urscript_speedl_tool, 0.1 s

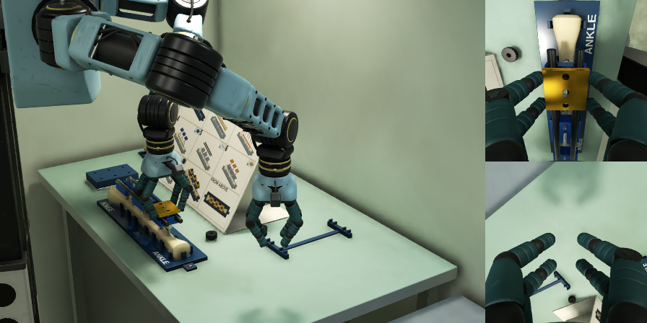R 57 656 1253, 0 100 1, -100 0 1, 24, tips 18 -20 131, 19 21 131, -19 20 131, -19 -20 131. L -177 695 1469, 1 100 1, -86 1 -52, 47, tips 19 31 131, 19 -32 131, -19 -32 131, -19 31 131. Base. Camera 795, 0 37 93, 100 0 0

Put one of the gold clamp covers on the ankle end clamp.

speedl(in_tool([0.000, 0.000, 0.000, 0.00, 0.00, 0.00]), a=5) # right
rq_move(198) # right
set_thumb([0.000, 0.000, 0.000]) # right
set_index([0.000, 0.000, 0.000]) # right
set_middle([0.000, 0.000, 0.000]) # right
set_ring([0.000, 0.000, 0.000]) # right
speedl(in_tool([0.004, 0.002, 0.014, 0.00, 0.00, 0.00]), a=5) # left
rq_move(183) # left
set_thumb([0.000, 0.000, 0.000]) # left
set_index([0.000, 0.000, 0.000]) # left
set_middle([0.000, 0.000, 0.000]) # left
set_ring([0.000, 0.000, 0.000]) # left
set_base([0.000, 0.000, 0.00])
